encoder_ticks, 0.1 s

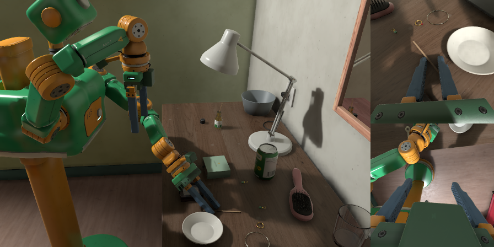R joints 149 28 -116 77 138 -108 44, 327 -148 285, -1 0 -100, 0 -100 0, 80. L joints 69 -19 -91 42 -151 39 57, 528 -163 14, 70 -39 -60, -50 -87 -1, 22. Torso joints 670. Camera 528 -796 640, -11 87 -48, 99 12 0
3741,2366,730,2920,3617,817,2554,80,2834,1835,1009,2520,329,2493,2696,22,670

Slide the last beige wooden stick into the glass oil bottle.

3741,2366,730,2918,3617,816,2553,80,2840,1836,1011,2525,344,2502,2685,22,670
